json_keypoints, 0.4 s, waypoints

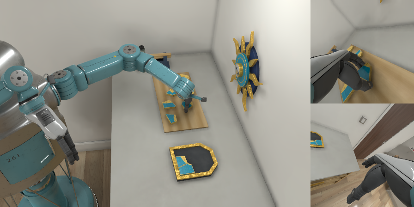R 404 66 319, 0 0 -100, 100 0 0, 96, tips 15 -12 123, 21 106 124, 4 106 125. L 370 675 26, 0 -1 -100, 59 -81 0, 55, tips 15 -12 124, 24 -81 126, 7 -81 126. Camera 947 -83 966, -52 49 -70, 71 71 -2
{"right": {"points": [404.2, 66.1, 438.6, 346.1, 66.1, 318.7, 462.1, 66.2, 318.6], "thumb": [15.0, -12.0, 123.1], "index": [21.2, 105.6, 124.3], "middle": [4.0, 106.3, 125.3]}, "left": {"points": [370.7, 675.8, 146.1, 392.0, 644.9, 26.2, 348.3, 705.2, 26.0], "thumb": [15.3, -12.0, 124.4], "index": [24.1, -81.5, 125.8], "middle": [6.6, -81.5, 125.9]}}

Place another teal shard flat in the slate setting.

{"right": {"points": [404.1, 66.3, 438.6, 346.0, 66.3, 318.7, 462.0, 66.3, 318.6]}, "left": {"points": [370.6, 675.8, 149.2, 387.6, 650.9, 29.3, 352.7, 699.2, 29.1], "thumb": [15.2, -18.8, 124.4], "index": [23.6, -79.9, 125.4], "middle": [6.6, -78.8, 124.9]}}
